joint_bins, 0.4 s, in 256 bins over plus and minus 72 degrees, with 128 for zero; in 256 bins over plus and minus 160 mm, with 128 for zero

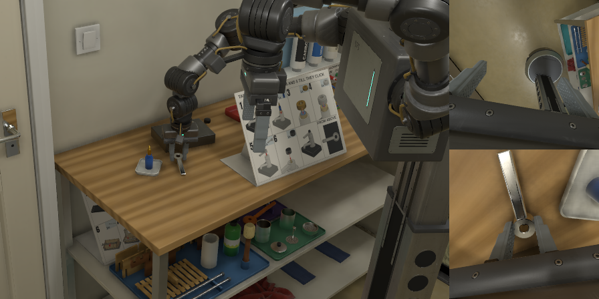R joints 78 34 -116 73 -60 -7 33, 550 -382 842, 2 -14 -99, 99 13 0, 31. L joints -26 147 35 89 -84 49 123, 481 411 1371, 0 0 -100, 0 -100 0, 110. Torso joints 855. Base. Camera 693 1381 1890, -14 -86 -50, -99 12 8

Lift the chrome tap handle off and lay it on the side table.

128 128 128 128 128 128 128 120 128 128 128 128 128 128 128 255 128 128 128 128
